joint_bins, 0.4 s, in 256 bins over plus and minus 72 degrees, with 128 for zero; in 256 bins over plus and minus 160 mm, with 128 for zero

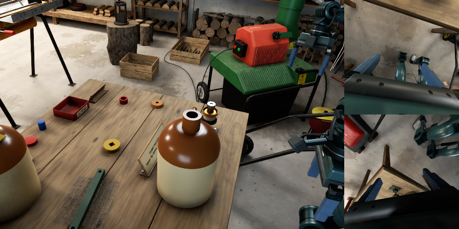R joints 47 100 -36 115 -63 85 -34, 337 -390 230, 10 32 -94, -81 58 11, 110. L joints 95 56 -83 125 99 -98 70, 358 202 200, 0 0 -100, 0 -100 0, 110. Torso joints 329. Base. Camera 570 660 665, 21 -78 -58, -96 -29 4

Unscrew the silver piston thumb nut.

147 113 111 130 123 132 181 255 128 128 128 128 128 128 128 255 127 128 128 128
